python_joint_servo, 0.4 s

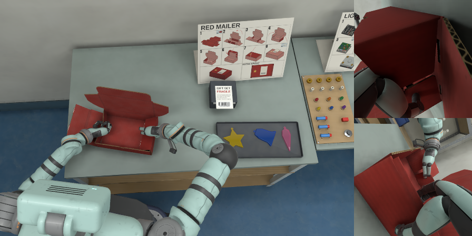R joints 84 43 -112 88 5 13 44, 487 -51 43, 27 20 -94, -9 98 18, 48, tips 13 11 104, 18 73 105, 4 71 105. L joints 7 26 -22 105 41 -31 -74, 500 161 45, 88 12 -47, -13 99 1, 0, tips 15 -30 91, 16 -41 92, 5 -38 52. Torso joints 254. Base. Camera 66 -250 1395, 35 7 -93, 20 -98 1
right.servo_j([1.460, 0.758, -1.961, 1.532, 0.093, 0.225, 0.762])
right.gripper.move(0.048)
right.move_thumb(0.013, 0.011, 0.104)
right.move_index(0.018, 0.073, 0.105)
right.move_middle(0.004, 0.071, 0.105)
left.servo_j([0.125, 0.462, -0.389, 1.833, 0.712, -0.542, -1.288])
left.gripper.move(0.000)
left.move_thumb(0.015, -0.030, 0.091)
left.move_index(0.016, -0.041, 0.092)
left.move_middle(0.005, -0.038, 0.052)
torso.move(0.254)
base.move(0.000, 0.000, 0.000)

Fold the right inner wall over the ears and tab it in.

right.servo_j([1.399, 0.758, -1.903, 1.623, 0.105, -0.132, 0.739])
right.gripper.move(0.032)
right.move_thumb(0.013, 0.021, 0.104)
right.move_index(0.018, 0.064, 0.105)
right.move_middle(0.003, 0.065, 0.104)
left.servo_j([0.126, 0.462, -0.391, 1.829, 0.710, -0.533, -1.293])
left.gripper.move(0.001)
left.move_thumb(0.018, -0.053, 0.074)
left.move_index(0.022, -0.020, 0.069)
left.move_middle(0.005, -0.037, 0.052)
